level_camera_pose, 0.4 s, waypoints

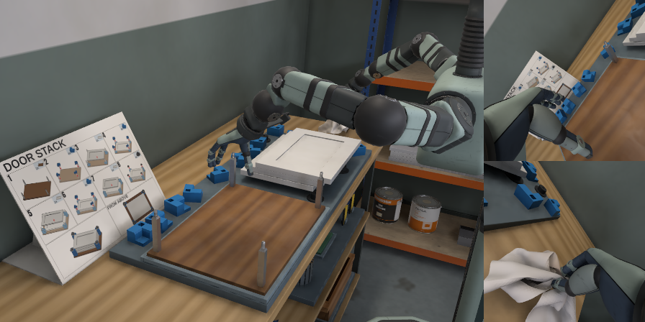R 398 648 1918, 1 100 0, -96 1 29, 0, tips 13 29 105, 18 42 106, 4 42 106, -11 38 102. L -6 497 1086, 0 100 0, 83 0 -55, 81, tips 13 10 103, 18 -89 104, 3 -89 105, -11 -90 102. Base. Camera 716, 1 41 91, 100 -3 0
R599662730501600500404501529000t500500500i500500500m500500500r500500500 L498624522500600500583500445081t500500500i500500500m500500500r500500500 B500500500

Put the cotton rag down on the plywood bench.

R599674730500600500404500529000t502527487i498486493m500494495r500503501
